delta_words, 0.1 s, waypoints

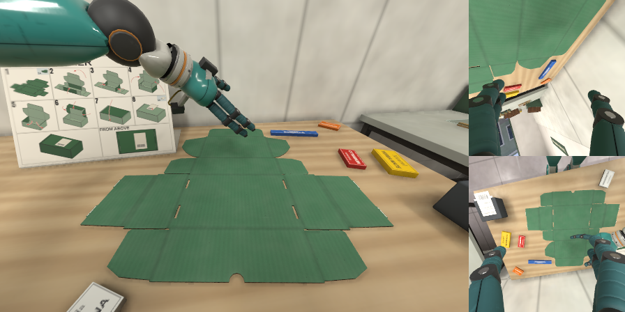R 166 -144 240, 0 100 0, -100 0 0, 126, tips 0 -75 146, 12 74 147, -12 74 147. L 2 107 388, 62 55 57, -34 -47 82, 126, tips 0 75 145, 12 -74 147, -12 -74 147. Base. Head 0 33. Camera 270, 0 54 84, 100 0 0

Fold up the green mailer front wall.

R right 0 L left 3 down 4 near 9 tipnear 4 cw 1 tipleft 11t500500500 B500500500 E501500
